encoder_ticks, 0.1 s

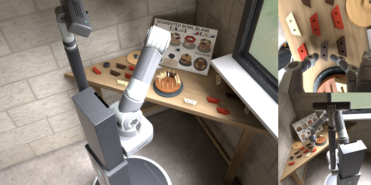R joints 2 28 45 123 -27 34 32, 412 321 46, -1 22 -98, 98 20 4, 36, tips 0 -30 176, 30 122 159, 0 28 178, -30 124 157. Torso joints 741. Base. Camera -348 -732 1355, 37 55 -75, 79 -61 -6
2076,2372,2555,3447,1738,2439,2412,36,0,-30,176,30,122,159,0,28,178,-30,124,157,741,0,0,2048

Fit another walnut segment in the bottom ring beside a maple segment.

2060,2390,2534,3454,1730,2404,2431,31,0,-26,176,30,125,156,0,25,178,-30,124,158,741,0,0,2048
